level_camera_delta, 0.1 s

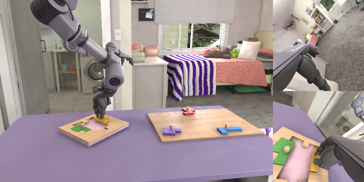R -163 364 905, -1 100 -1, -59 0 81, 7, tips 14 35 124, 21 59 125, 5 56 124, -12 43 56, -28 40 51. L -86 287 1787, 8 94 34, -80 26 -54, 96, tips 15 12 123, 26 -105 124, 5 -106 125, -16 -106 122, -40 -102 103. Base. Camera 413, 0 27 96, 100 1 0

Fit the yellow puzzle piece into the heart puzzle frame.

R502506500500499500493t501507498i500495498m500498499r500499501l500500500 L500500500 B500500500
